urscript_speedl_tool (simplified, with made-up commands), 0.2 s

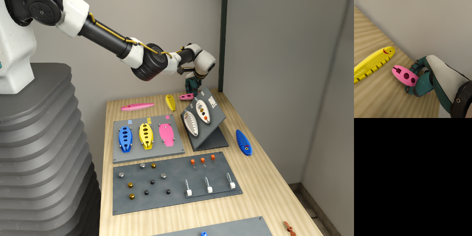R 47 633 1210, 0 100 0, -35 0 94, 38, tips 15 14 124, 24 67 125, 6 67 125, -10 40 62, -21 40 56. Base. Camera 646, -2 53 85, 100 4 0

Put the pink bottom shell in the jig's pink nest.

speedl(in_tool([0.006, -0.004, -0.129, 0.04, 0.00, 0.13]), a=5)
rq_move(194)
set_thumb([0.000, 0.000, 0.000])
set_index([0.000, 0.000, 0.000])
set_middle([0.000, 0.000, 0.000])
set_ring([0.000, 0.000, -0.012])
set_little([-0.002, 0.000, -0.008])
set_base([0.000, 0.000, 0.00])
